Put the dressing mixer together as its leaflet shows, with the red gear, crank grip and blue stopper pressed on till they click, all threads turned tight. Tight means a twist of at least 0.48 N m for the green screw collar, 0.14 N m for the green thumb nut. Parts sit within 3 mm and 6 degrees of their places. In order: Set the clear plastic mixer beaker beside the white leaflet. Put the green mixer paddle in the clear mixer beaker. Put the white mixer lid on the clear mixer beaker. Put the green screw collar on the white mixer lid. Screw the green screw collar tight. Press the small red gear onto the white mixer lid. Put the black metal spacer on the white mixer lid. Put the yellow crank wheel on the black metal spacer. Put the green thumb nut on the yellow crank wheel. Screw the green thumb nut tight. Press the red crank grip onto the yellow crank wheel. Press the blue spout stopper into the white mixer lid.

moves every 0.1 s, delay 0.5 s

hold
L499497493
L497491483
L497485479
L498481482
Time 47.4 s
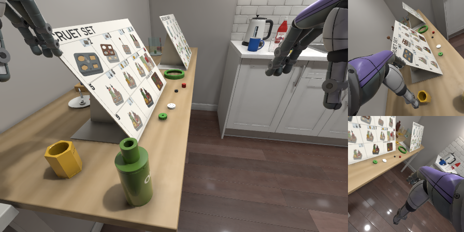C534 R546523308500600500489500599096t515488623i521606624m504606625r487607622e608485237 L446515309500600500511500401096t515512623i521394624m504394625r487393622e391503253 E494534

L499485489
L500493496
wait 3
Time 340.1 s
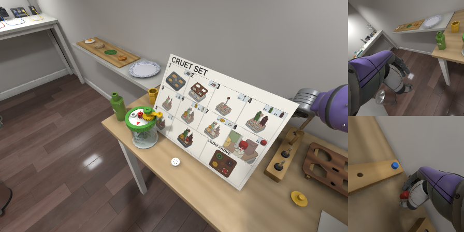C546 R600625363511599499512500599024t515527624i524566625m507566626r490540566e614539278 L398566302500600500530500404028t515475624i524432625m506432625r490459566e374529210 E488546

Ri500494500
Rt500508498i499497499m499495498r500500499
Rt502519494i498495497m499490496r500500497
Rt502520494i498495497
Rt502520493i498492496m500490495r500500497
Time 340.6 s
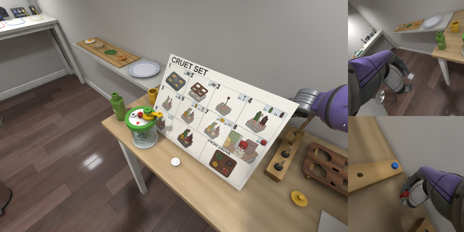C546 R600625363511599499512500599013t515531625i524559626m507559626r490540566e614539278 L398566302500600500530500404028t515475624i524432625m506432625r490459566e374529210 E488546

Rt502520493i498491496m499489495r500500497
Rr500500497
Rt501520493r500500497
R500498500i499491497m500489495r500500497
R499489500
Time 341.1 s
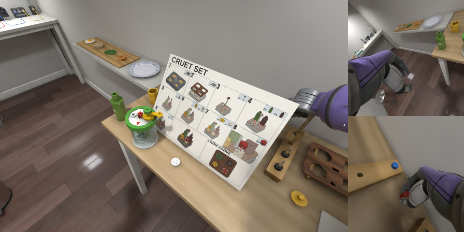C546 R600625363511599499512500599010t515532624i523557625m506557626r490540564e614539278 L398566302500600500530500404028t515475624i524432625m506432625r490459566e374529210 E488546

R497478500r500501497
R496469501
R496464501
R495454501r500501499
R493444501
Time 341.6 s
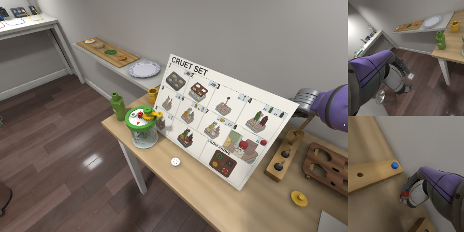C546 R600625363511599499512500599009t516533624i523557625m505557625r490540560e614539278 L398566302500600500530500404028t515475624i524432625m506432625r490459566e374529210 E488546

R492439499t501522492i497490496m500487493r500502499
R491436497t501525491i497489496m500486493
R489437494t501527489i497488495m499485492
R487437491
R486439490
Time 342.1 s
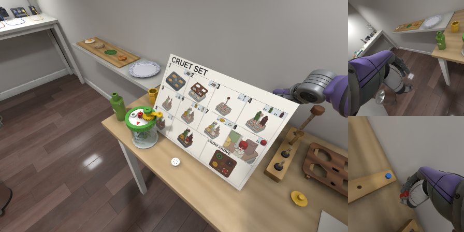C546 R598607363511599499512499599009t516533624i524556625m506557626r490541557e617535273 L398566302500600500530500404028t515475624i524432625m506432625r490459566e374529210 E488546

R483437489m499484492
R474444487e496485510
R463452485499499500500
R451468484
R442485484499499500500
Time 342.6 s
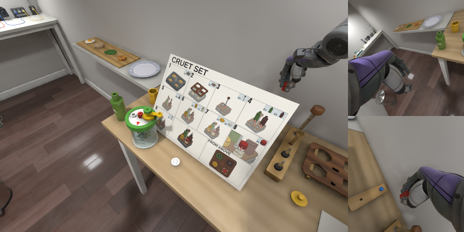C546 R593574361511599499512499599008t515533624i524556625m506557626r490543556e619530269 L398566302500600500530500404028t515475624i524432625m506432625r490459566e374529210 E488546

R437494485
R437499485499499500500t501525490m503485491e480486529
R437500484499498500500e476483530
R437500484e471483532
R436502485500499501500e465484534
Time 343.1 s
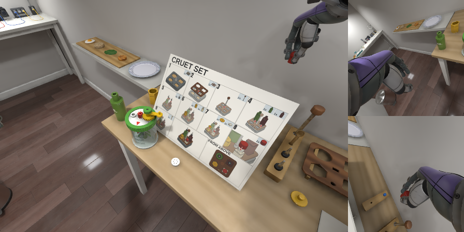C546 R577548353511599499511500599006t515534624i524556625m502556625r490543556e616523275 L398566302500600500530500404028t515475624i524432625m506432625r490459566e374529210 E488546

R437506488500498501500e460486533
R437514491e454490534
R438519495500499500500e451494532
R442527499499499500500e451501529
R444529501500498501500
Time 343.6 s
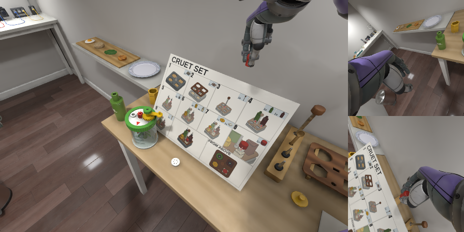C546 R543546344511599499509500600008t515534624i524556625m506557626r490543556e603515290 L398566302500600500530500404028t515475624i524432625m506432625r490459566e374529210 E488546

R445531501
R450529502
R461530501500499500500
R476528501
R489526501e489511504
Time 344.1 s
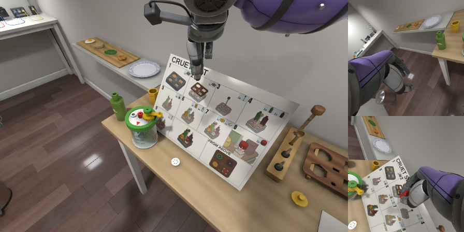C546 R510554340511599499507500600008t515533624i524556625m506557626r490543556e579511307 L398566302500600500530500404028t515475624i524432625m506432625r490459566e374529210 E488546

R497522500501499501500t499519493i498492497m500487493e497508502
R500515500t499518494
Rm499487493
Ri498493497
hold
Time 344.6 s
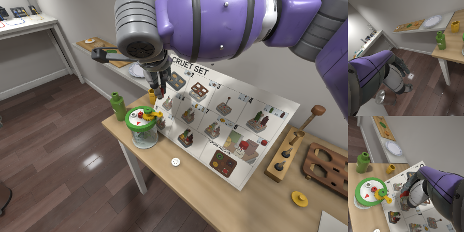C546 R488570341511599499505501600008t515533624i524556625m506557626r490543556e557518316 L398566302500600500530500404028t515475624i524432625m506432625r490459566e375529210 E488546

R501501500
R500507500
R500513500499500500500
R500514500
R500512499
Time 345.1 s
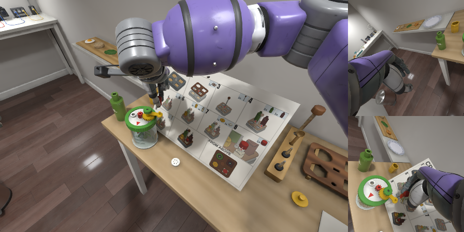C546 R486576341510599500504500600008t513533624i524555625m506557626r490543556e556520316 L398566302500600500530500404028t515475624i524432625m506432625r490459566e374529210 E488546

R500507499500500501500t502519494i498494498m500486493
hold
hold
hold
R499502500
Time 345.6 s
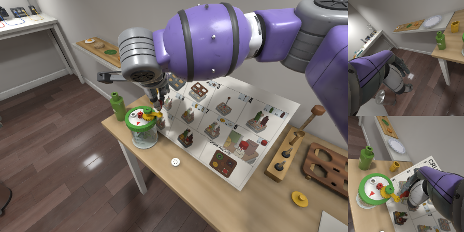C546 R487581341511599499504501600008t513533624i524555624m505557625r490543556e556523316 L398566301500600500530500404028t515475624i524432625m506432625r490459566e374529210 E488546

R499504501
R499505501
R500505500
R500505500
R500506500
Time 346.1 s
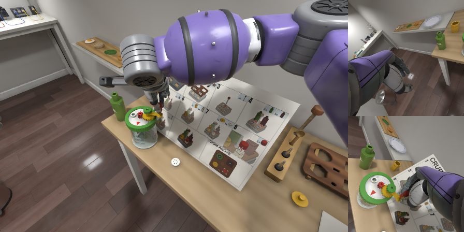C546 R486582340510600499504501600009t514533624i524556625m507557626r490543556e556524316 L398566302500600500530500404028t515475624i524432625m506432625r490459566e374529210 E488546

R500507500t502521492i498493497m499485492
R500498501t502524491i498491497m498484491
hold
R500497500i498491497
Rt502522492i498490496m503486492
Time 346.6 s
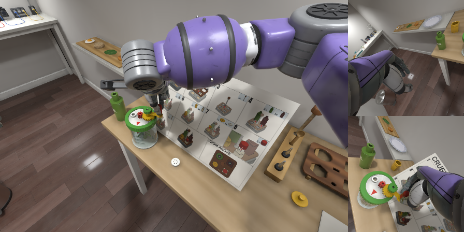C546 R486585341510600499504501600009t514532624i524556625m507557625r490543556e556525317 L398566302500600500530500404028t515475624i524432625m506432625r490459566e374529210 E488546

Ri497488495m504487492
hold
Rt500518493i498489495m504488493
R500502500t498518493i498487495
R499504500t497520492i497484494m501489494
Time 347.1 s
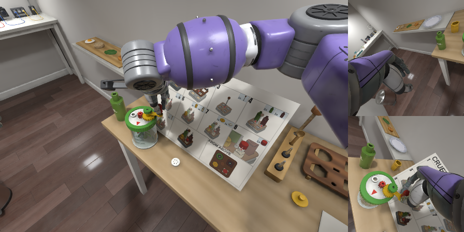C546 R486585341510600499504501600005t515535624i524557626m501553623r490543556e556526317 L398566302500600500530500404028t515475624i524432625m506432625r490459566e374529210 E488546

R499505500t500521491i496482493m499499500
R498506500t503525490i496481492m500502502
R498507499t506527488i496480491m500500501
R498508499
R497509499t508528488i493479491m500498501
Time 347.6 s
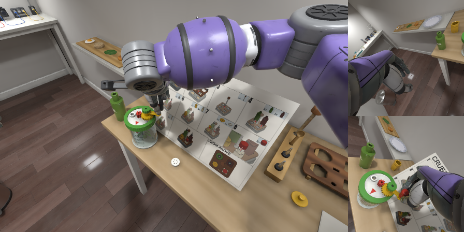C546 R486585341510600499504501600003t514535624i525559626m506546620r490543556e556526317 L398566302500600500530500404028t515475624i524432625m506432625r490459566e374529210 E488546

R497508500i492480491m500496499
Rt512526489i491480491
hold
Rt513527489i494478490
Rt514527489m500494497
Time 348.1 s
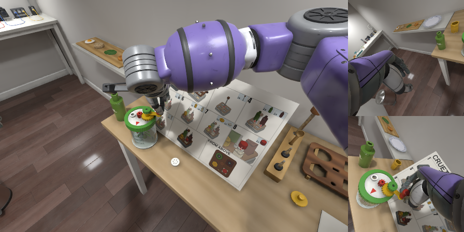C546 R487587341510600499505500600000t508538622i528556625m505546620r490543556e556527317 L398566302500600500530500404028t515475624i524432625m506432625r490459566e374529210 E488546

hold
hold
R498502500t510519493i498485494m500497498
R500499500t502505499i500496499m500500499
Rt500499500i501500500m500501500
